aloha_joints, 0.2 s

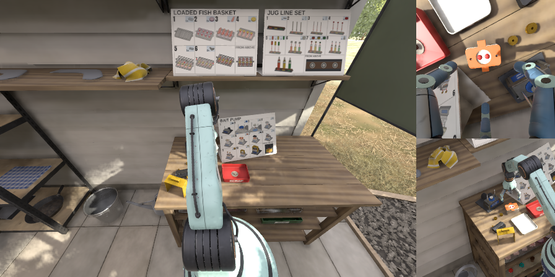R joints 91 42 88 12 51 -45, -32 -565 110, 0 0 -100, 59 -81 0, 113, tips 0 -65 147, 56 32 146, -56 32 146. Torso joints 256. Base. Head -90 38. Camera -26 123 718, 0 -79 -61, -100 0 0
[1.592, 0.729, 1.543, 0.203, 0.887, -0.781, 0.80, 0.000, -0.065, 0.147, 0.056, 0.032, 0.146, -0.056, 0.032, 0.146, 0.256, 0.000, 0.000, 0.000, -1.567, 0.655]

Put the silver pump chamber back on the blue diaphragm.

[1.585, 0.772, 1.552, 0.212, 0.835, -0.867, 0.80, 0.000, -0.065, 0.147, 0.056, 0.033, 0.146, -0.057, 0.032, 0.146, 0.256, 0.000, 0.000, 0.000, -1.566, 0.655]
